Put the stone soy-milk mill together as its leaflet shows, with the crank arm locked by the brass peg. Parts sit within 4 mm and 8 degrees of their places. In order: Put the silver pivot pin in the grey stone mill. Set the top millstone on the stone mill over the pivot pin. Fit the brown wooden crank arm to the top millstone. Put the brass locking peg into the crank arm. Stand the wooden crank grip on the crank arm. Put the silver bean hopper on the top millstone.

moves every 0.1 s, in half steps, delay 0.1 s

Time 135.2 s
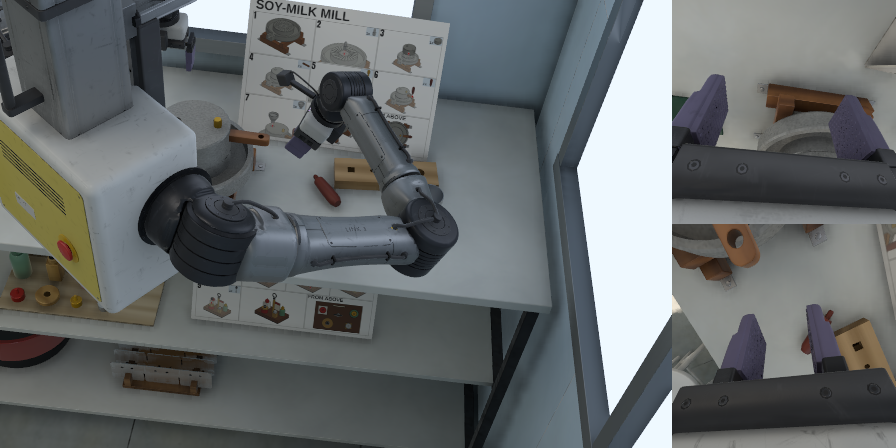C548 R515809573456587523547500588040e562779483 L440804627500600500600500492094e362735623

R573586503517572518500
R558568502515558511500
R541546503511540506500
R520522502508520502500
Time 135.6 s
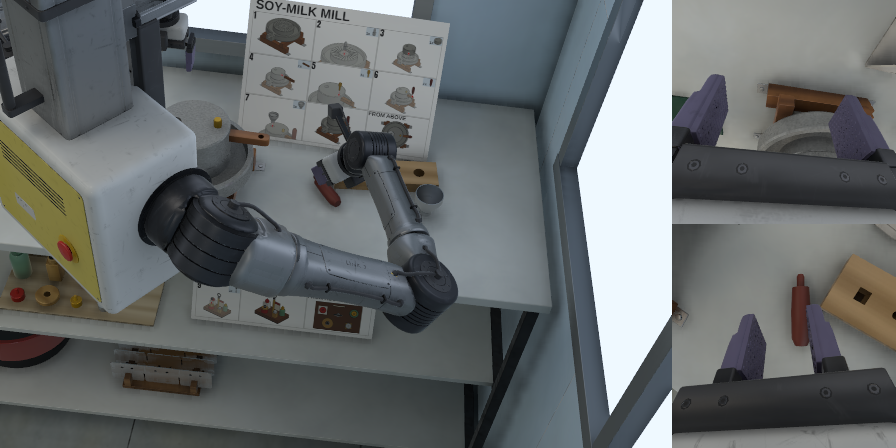C548 R527824573463579549580500560040e561788470 L440804627500600500600500492094e361735623

R508508502504508501500
hold
hold
R498520506500498500500
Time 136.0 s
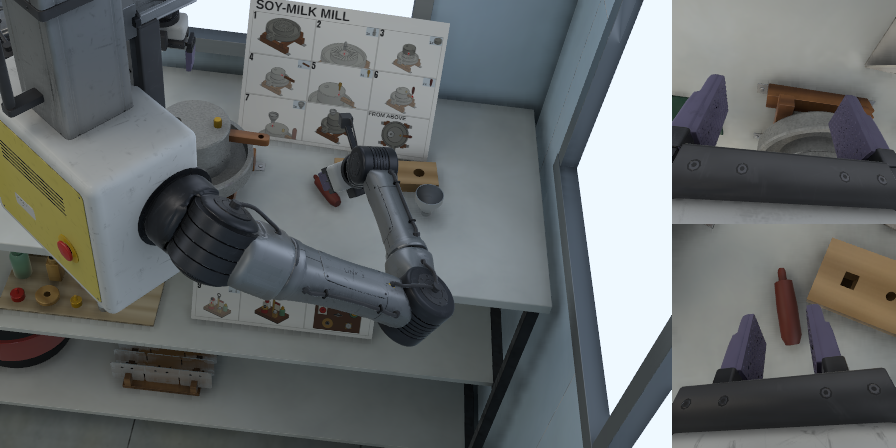C548 R530827573466577555585500552040e560790468 L440804627500600500600500492094e362735623

R496542507500496500500
R494550506
R496546507
R498540508
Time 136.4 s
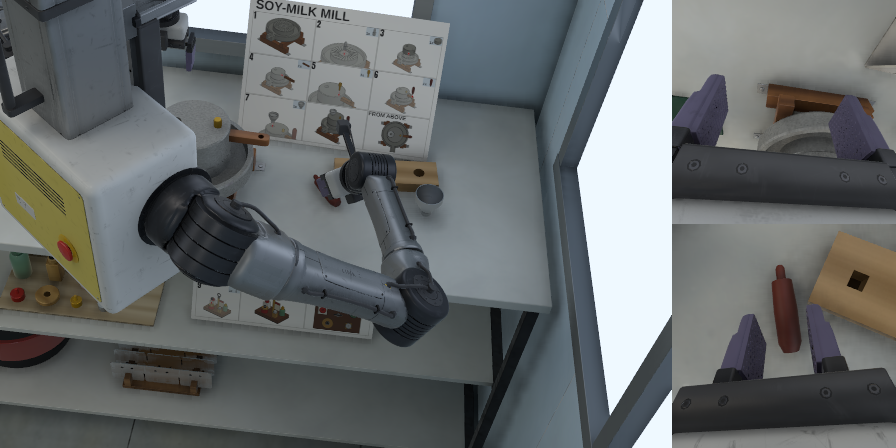C548 R529834574465577554584500554040e558793469 L440804627500600500600500492094e362735623

R498534506
R497520501
R498508499
hold
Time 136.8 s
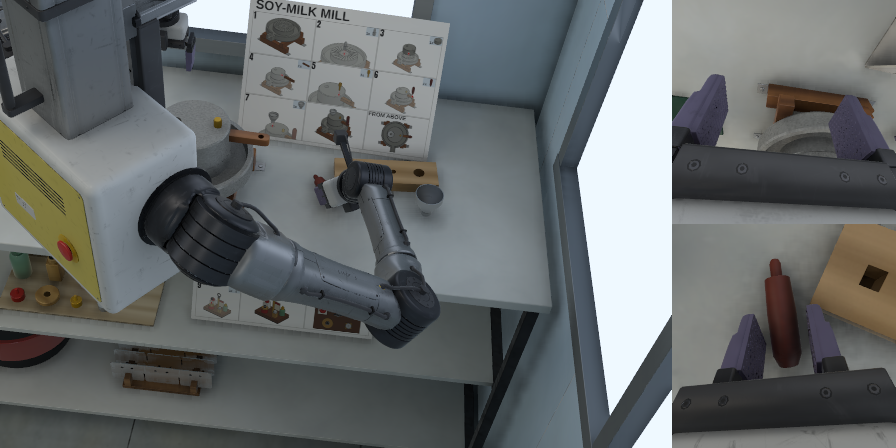C548 R529840576465576554584500554040e555796470 L440804627500600500600500492094e362735623

R500500500498500499460
hold
hold
hold
